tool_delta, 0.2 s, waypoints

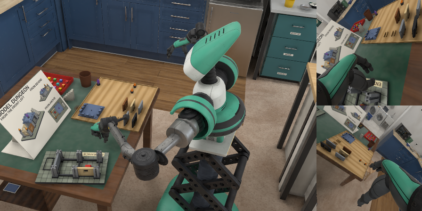R 155 940 1631, -1 100 0, -97 -1 23, 96, tips 15 -12 123, 21 106 124, 4 106 125, -13 107 122, -28 104 102. L -236 1145 1148, -2 100 -1, 57 1 -82, 21, tips 15 -29 124, 24 -64 126, 6 -65 125, -10 -40 66, -22 -39 60. Base. Camera 1255, 2 62 78, 100 -4 0

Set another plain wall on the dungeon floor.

R501500500500500500500t500500500i500500500r500500500 L590440508499501464501t500500500i500500500m500501500r500500499l500500500 B500500501
